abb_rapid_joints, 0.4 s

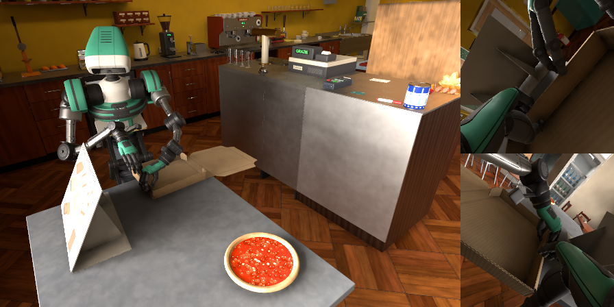R joints 35 19 -43 122 4 -89 39, 488 -23 835, 13 2 -99, 98 17 13, 96, tips 15 -12 123, 21 106 124, 4 106 125, -12 107 122, -28 104 102. L joints 64 10 -38 50 84 -65 -82, 653 -8 799, 24 -28 -93, 1 96 -29, 5, tips 14 -40 123, 21 -60 125, 4 -59 125, -13 -60 121, -27 -62 109. Torso joints 196. Base. Camera 1814 -182 1532, -79 41 -46, 47 88 -3
T_ROB_R: MoveAbsJ [34.6,19.2,-43.0,121.7,4.4,-89.4,39.3], vmax, fine, tool0;
T_ROB_R: g_MoveTo 96.0;
T_ROB_R: Set_thumb [14.6,-11.8,123.1];
T_ROB_R: Set_index [21.1,105.8,124.0];
T_ROB_R: Set_middle [4.1,106.2,124.7];
T_ROB_R: Set_ring [-12.4,106.9,121.5];
T_ROB_R: Set_little [-28.1,104.4,102.2];
T_ROB_L: MoveAbsJ [64.2,9.5,-38.2,50.2,83.8,-65.1,-81.8], vmax, fine, tool0;
T_ROB_L: g_MoveTo 4.7;
T_ROB_L: Set_thumb [14.4,-39.7,122.6];
T_ROB_L: Set_index [20.7,-59.6,125.0];
T_ROB_L: Set_middle [3.8,-59.2,124.6];
T_ROB_L: Set_ring [-12.6,-59.7,120.9];
T_ROB_L: Set_little [-27.5,-61.7,109.2];
Set_torso [196.3];
Set_base [0.0,0.0,0.0];

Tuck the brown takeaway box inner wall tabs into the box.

T_ROB_R: MoveAbsJ [33.0,19.8,-43.5,120.1,3.4,-86.4,39.9], vmax, fine, tool0;
T_ROB_R: Set_thumb [14.7,-11.9,123.3];
T_ROB_R: Set_index [21.3,104.9,124.1];
T_ROB_R: Set_middle [3.7,106.3,124.9];
T_ROB_R: Set_ring [-12.5,106.9,121.5];
T_ROB_L: MoveAbsJ [64.5,9.1,-38.1,48.8,83.9,-65.1,-82.5], vmax, fine, tool0;
T_ROB_L: g_MoveTo 0.4;
T_ROB_L: Set_thumb [16.4,-51.1,118.0];
T_ROB_L: Set_index [20.2,-49.4,121.4];
T_ROB_L: Set_middle [4.4,-54.9,123.1];
T_ROB_L: Set_ring [-12.5,-58.2,119.8];
T_ROB_L: Set_little [-27.2,-60.3,108.2];
